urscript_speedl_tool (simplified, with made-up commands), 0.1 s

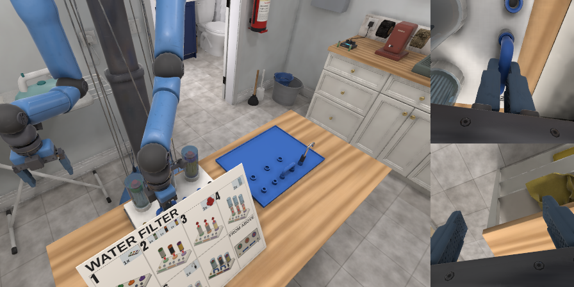R -505 577 441, 0 100 -1, 88 0 47, 94. L -146 648 378, 1 100 -2, 62 -2 -78, 12. Base. Camera 727, 1 70 72, 100 -2 0

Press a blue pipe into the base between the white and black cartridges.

right: speedl(in_tool([0.000, 0.000, 0.000, 0.00, 0.00, 0.00]), a=5)
right: rq_move(0)
left: speedl(in_tool([-0.001, -0.006, 0.033, 0.00, 0.00, 0.00]), a=5)
left: rq_move(255)
set_base([0.000, 0.000, 0.00])
